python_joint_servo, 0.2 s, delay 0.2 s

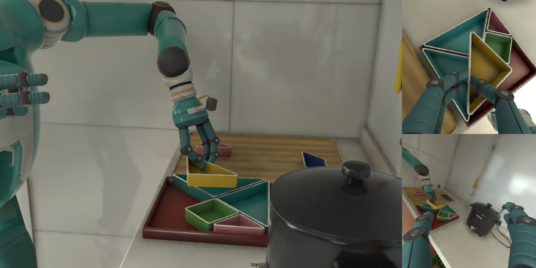R joints 23 45 10 126 98 -54 39, 443 -161 338, 48 88 -7, 81 -41 42, 126, tips 0 -75 146, 12 74 147, -12 74 147. L joints 46 85 -49 126 -118 59 -40, 439 306 93, 43 -10 -90, -19 -98 2, 0, tips 0 8 145, 12 -7 146, -12 -7 146. Torso joints 478. Base. Camera 1003 -600 521, -51 80 -32, 84 54 1
right.servo_j([0.409, 0.784, 0.183, 2.191, 1.712, -0.946, 0.676])
right.gripper.move(0.126)
right.move_thumb(0.000, -0.075, 0.146)
right.move_index(0.012, 0.074, 0.147)
right.move_middle(-0.012, 0.074, 0.147)
left.servo_j([0.807, 1.492, -0.860, 2.205, -2.068, 1.036, -0.707])
left.gripper.move(0.000)
left.move_thumb(0.000, 0.008, 0.145)
left.move_index(0.012, -0.007, 0.146)
left.move_middle(-0.012, -0.007, 0.146)
torso.move(0.478)
base.move(0.000, 0.000, 0.000)

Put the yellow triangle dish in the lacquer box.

right.servo_j([0.407, 0.783, 0.181, 2.190, 1.712, -0.946, 0.674])
left.servo_j([0.918, 1.229, -0.933, 2.225, -2.196, 1.203, -0.650])
left.move_thumb(0.000, -0.020, 0.127)
left.move_index(0.012, 0.014, 0.135)
left.move_middle(-0.012, 0.015, 0.134)
